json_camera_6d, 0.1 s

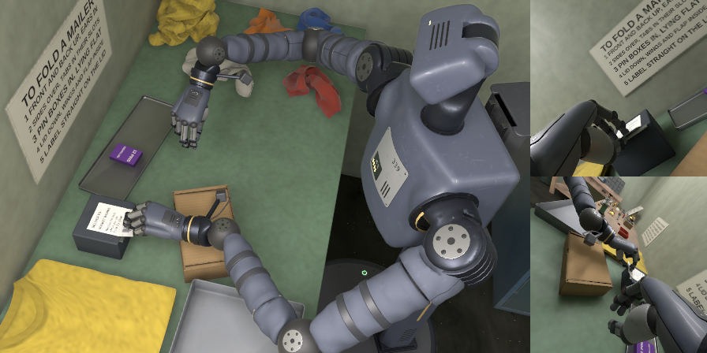R -177 -90 1444, -13 69 71, -37 63 -68, 12, tips 15 34 124, 24 60 125, 7 60 125, -10 40 66, -21 39 59. L -298 107 1343, -75 27 60, 63 57 53, 0, tips 16 -44 122, 26 -55 125, 1 -57 125, -10 -41 63, -21 -40 57. Base. Camera 1246, 7 -59 -80
{"right": {"position": [-0.177, -0.090, 1.444], "rotation": [0.921, 0.348, -0.175, -0.369, 0.631, -0.683], "gripper": 0.012, "thumb": [0.015, 0.034, 0.124], "index": [0.024, 0.060, 0.125], "middle": [0.007, 0.060, 0.125], "ring": [-0.010, 0.040, 0.066], "little": [-0.021, 0.039, 0.059]}, "left": {"position": [-0.298, 0.107, 1.343], "rotation": [0.205, -0.773, 0.600, 0.628, 0.574, 0.526], "gripper": 0.000, "thumb": [0.016, -0.044, 0.122], "index": [0.026, -0.055, 0.125], "middle": [0.001, -0.057, 0.125], "ring": [-0.010, -0.041, 0.063], "little": [-0.021, -0.040, 0.057]}, "base": [0.000, 0.000, 0.000]}

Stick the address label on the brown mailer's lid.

{"right": {"position": [-0.177, -0.090, 1.444], "rotation": [0.921, 0.348, -0.176, -0.369, 0.632, -0.682], "gripper": 0.011, "thumb": [0.015, 0.033, 0.124], "index": [0.024, 0.060, 0.126], "middle": [0.007, 0.060, 0.126], "ring": [-0.010, 0.041, 0.065], "little": [-0.021, 0.039, 0.059]}, "left": {"position": [-0.291, 0.105, 1.338], "rotation": [0.206, -0.774, 0.599, 0.637, 0.571, 0.518], "gripper": 0.000, "thumb": [0.019, -0.068, 0.110], "index": [0.020, -0.038, 0.117], "middle": [0.005, -0.039, 0.115], "ring": [-0.010, -0.041, 0.060], "little": [-0.020, -0.040, 0.055]}, "base": [0.000, 0.000, 0.000]}
